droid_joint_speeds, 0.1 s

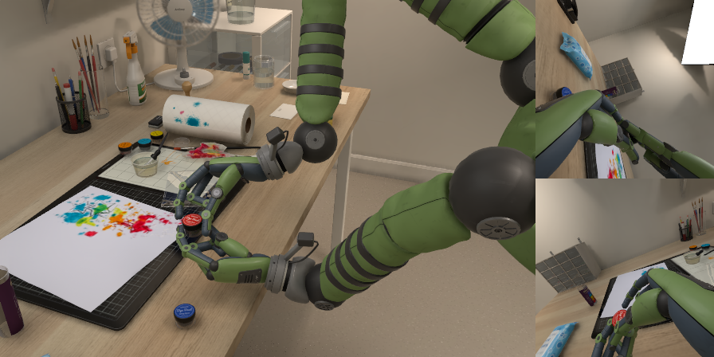R joints 49 39 20 133 -6 -61 31, 608 -410 127, 74 35 -57, 46 -88 7, 31, tips 16 8 146, 15 73 144, 6 34 79. L joints -37 102 9 65 1 -77 75, 607 -416 111, 33 -91 26, -94 -33 4, 19, tips 16 -17 147, 15 -64 145, 6 -37 67. Torso joints 475. Camera 821 330 646, -37 -78 -50, -90 43 1

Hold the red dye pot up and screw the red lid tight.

[0.35, -0.02, 0.09, -0.32, -1.21, 0.67, 0.40, 0.75, 0.000, 0.000, 0.000, 0.000, 0.000, 0.000, 0.000, 0.000, 0.000, 0.00, 0.00, 0.00, 0.00, 0.00, 0.00, 0.00, 0.97, 0.000, 0.000, 0.000, 0.000, 0.000, 0.000, 0.000, 0.000, 0.000, 0.000]
